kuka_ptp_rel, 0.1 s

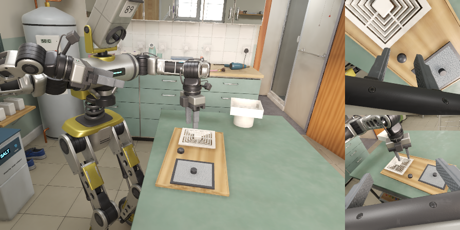R joints 59 95 -33 129 -33 45 -39, 350 -183 1163, 38 87 -31, 92 -40 0, 110. L joints 90 29 -79 98 -93 101 132, 454 98 958, 6 3 -100, 90 -44 4, 43. Torso joints 359. Base. Camera 897 -596 1334, -57 73 -39, 78 63 4

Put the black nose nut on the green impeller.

R: PTP_REL {A1 0.01, A2 0.06, A3 -0.03, A4 0.01, A5 0.08, A6 -0.01, A7 -0.08}
L: PTP_REL {A1 -1.23, A2 -2.41, A3 -0.78, A4 -1.55, A5 -0.60, A6 -1.00, A7 2.56}
